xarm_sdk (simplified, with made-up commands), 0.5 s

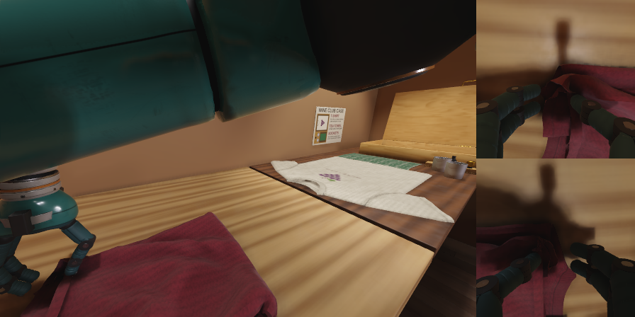R 250 227 33, -4 7 -100, -50 86 8, 34, tips 0 -26 146, 12 25 147, -12 25 147. L 417 321 33, -4 7 -100, 49 -87 -8, 35, tips 0 26 145, 12 -25 146, -12 -26 146. Base. Head 0 14. Camera 202 0 287, 97 0 -24, 0 -100 0
right.set_servo_cartesian([250.0, 227.2, 32.9, 175.4, 0.0, -150.0])
right.set_gripper_position(228)
right.move_thumb(0.0, -25.9, 145.6)
right.move_index(11.5, 24.9, 146.8)
right.move_middle(-11.5, 25.1, 146.8)
left.set_servo_cartesian([416.8, 321.1, 32.8, -175.6, -0.1, 29.4])
left.set_gripper_position(234)
left.move_thumb(0.0, 26.3, 145.2)
left.move_index(11.5, -25.4, 146.4)
left.move_middle(-11.5, -25.6, 146.4)
base.move(0.0, 0.0, 0.0)
head.move(0.1, 14.0)

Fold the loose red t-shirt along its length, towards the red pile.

right.set_servo_cartesian([248.2, 228.2, 48.3, 176.2, -0.1, -150.0])
right.set_gripper_position(227)
right.move_thumb(0.0, -26.1, 145.6)
right.move_index(11.5, 24.3, 146.3)
right.move_middle(-11.5, 24.6, 147.0)
left.set_servo_cartesian([416.3, 323.4, 48.4, -176.4, 0.1, 29.4])
left.set_gripper_position(229)
left.move_thumb(0.0, 25.7, 145.2)
left.move_index(11.5, -25.3, 146.4)
left.move_middle(-11.5, -25.7, 146.4)
head.move(0.1, 13.8)
